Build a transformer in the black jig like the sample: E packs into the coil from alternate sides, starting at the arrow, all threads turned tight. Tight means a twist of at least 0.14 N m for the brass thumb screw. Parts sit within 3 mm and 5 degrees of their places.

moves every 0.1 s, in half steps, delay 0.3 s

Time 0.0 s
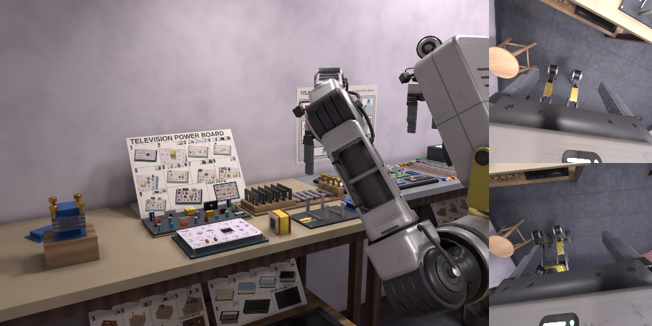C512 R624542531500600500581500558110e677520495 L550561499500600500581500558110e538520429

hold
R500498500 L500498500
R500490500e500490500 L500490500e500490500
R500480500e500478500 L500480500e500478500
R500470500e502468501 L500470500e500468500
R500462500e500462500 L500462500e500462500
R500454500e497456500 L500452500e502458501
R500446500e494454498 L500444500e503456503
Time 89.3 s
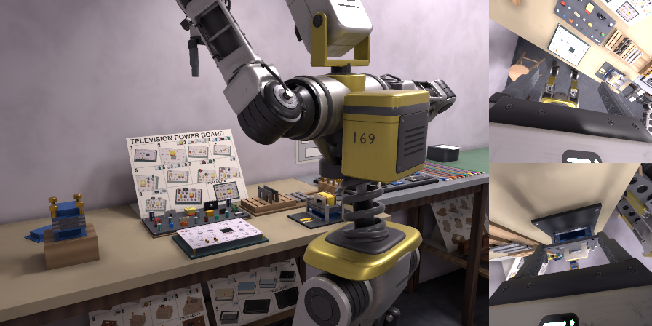C512 R588608591434567467545500411096e646521562 L478502542500600500570500571110e477461471

R489500494
R489500494
R489500494
R488498496
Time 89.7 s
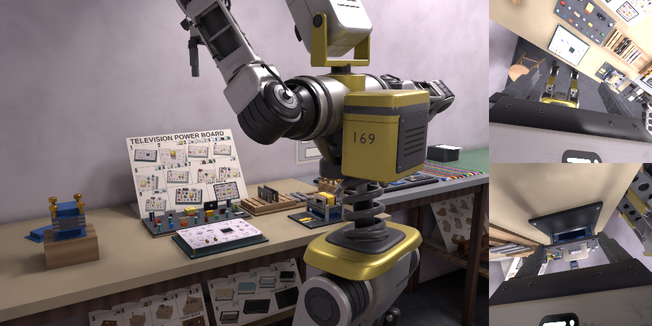C512 R586609590433566466545500411096e645521563 L478502542500600500570500571110e477461471

R488498496
R489498494
R489500494
R491500495499500502500e498494506
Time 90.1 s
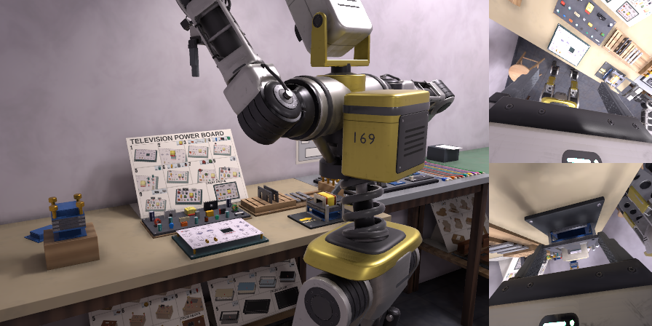C512 R583609589433566466545500411096e645521563 L478502542500600500570500571110e477461471

R491498495e497494507
R489498494e496496505
R489498494
R489500494
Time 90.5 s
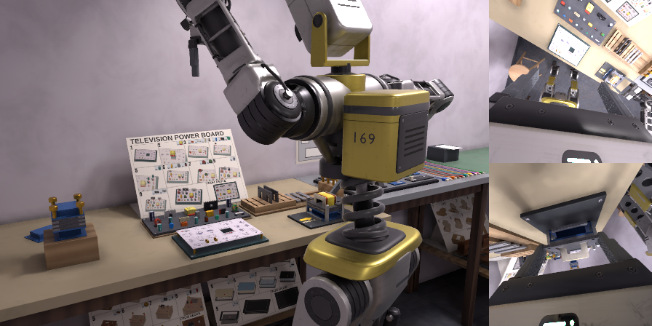C512 R581609588433566466545500411096e644521564 L478502542500600500570500571110e477461471

R489500494
R489500494
R491498495
R493498497
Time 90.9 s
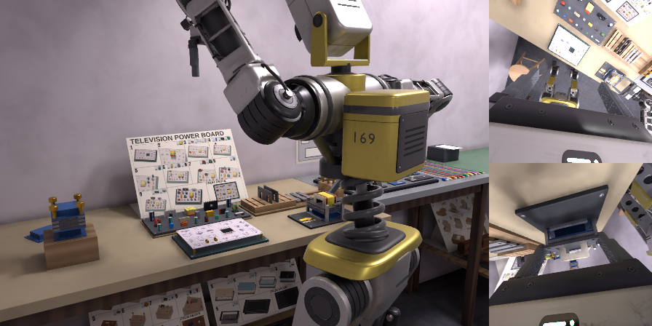C512 R579609587433566466545500411096e644520564 L478502542500600500570500571110e477461471

hold
hold
R500500500500500500514
hold
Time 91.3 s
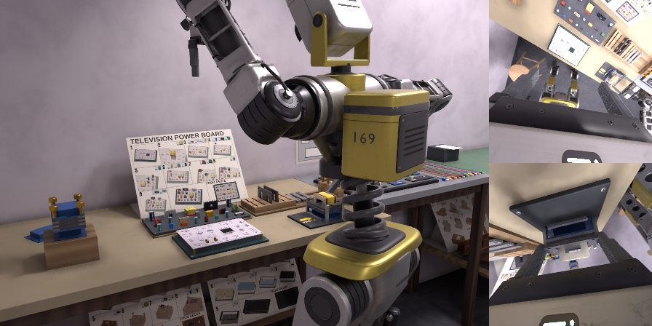C512 R577609586433566466545500411096e644521564 L478502542500600500570500571110e477461471

hold
R503502500503500493500
R504506501509500482500
R509510502515500469500
